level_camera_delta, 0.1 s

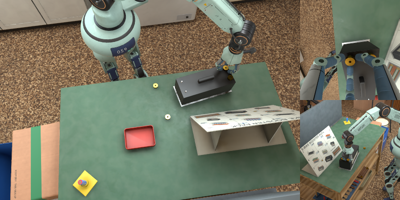R 336 976 582, 0 100 1, -35 1 -94, 31, tips 0 -24 147, 20 12 147, -20 12 147. Base. Camera 1097, -3 92 39, 100 3 0

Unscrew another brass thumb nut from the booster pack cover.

R500500500501559501499t500500500i500500500m500501500 B500500500
